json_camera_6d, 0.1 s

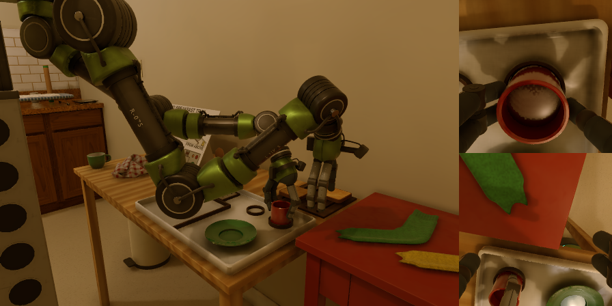R 221 95 726, 2 96 26, -53 23 -82, 107, tips 0 -62 146, 12 62 147, -12 61 147. L 146 159 877, 1 96 29, 52 24 -82, 51, tips 0 33 145, 12 -35 146, -12 -34 146. Base. Camera 1201, -2 -96 -27
{"right": {"position": [0.221, 0.095, 0.726], "rotation": [0.850, 0.127, -0.511, -0.526, 0.232, -0.818], "gripper": 0.107, "thumb": [0.000, -0.062, 0.146], "index": [0.012, 0.062, 0.147], "middle": [-0.012, 0.061, 0.147]}, "left": {"position": [0.146, 0.159, 0.877], "rotation": [0.856, -0.160, 0.491, 0.516, 0.238, -0.822], "gripper": 0.051, "thumb": [0.000, 0.033, 0.145], "index": [0.012, -0.035, 0.146], "middle": [-0.012, -0.034, 0.146]}, "base": [0.000, 0.000, 0.000]}

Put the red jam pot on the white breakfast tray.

{"right": {"position": [0.221, 0.095, 0.726], "rotation": [0.850, 0.126, -0.511, -0.526, 0.231, -0.818], "gripper": 0.107, "thumb": [0.000, -0.063, 0.146], "index": [0.012, 0.062, 0.147], "middle": [-0.012, 0.061, 0.147]}, "left": {"position": [0.147, 0.163, 0.878], "rotation": [0.856, -0.160, 0.492, 0.517, 0.238, -0.822], "gripper": 0.036, "thumb": [0.000, 0.023, 0.142], "index": [0.012, -0.025, 0.145], "middle": [-0.012, -0.025, 0.145]}, "base": [0.000, 0.000, 0.000]}
